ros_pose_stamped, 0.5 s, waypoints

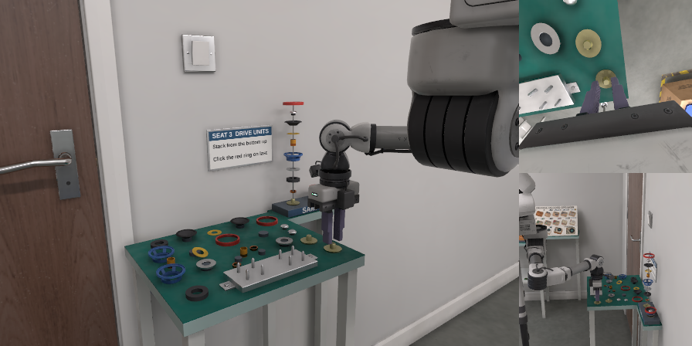R 540 -202 33, 0 0 -100, -22 -98 0, 22. Base. Camera 121 467 354, 67 -70 -22, -73 -69 -2
pose: {position: {x: 0.5395, y: -0.2023, z: 0.0327}, orientation: {x: -0.994, y: 0.110, z: -0.002, w: 0.002}}
gripper: {position: 0.0217}
base: {forward: 0.0000, left: 0.0000, turn_left: 0.000}

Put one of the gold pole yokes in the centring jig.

pose: {position: {x: 0.5395, y: -0.2023, z: 0.0187}, orientation: {x: -0.994, y: 0.111, z: -0.002, w: 0.001}}
base: {forward: -0.0001, left: -0.0001, turn_left: 0.000}
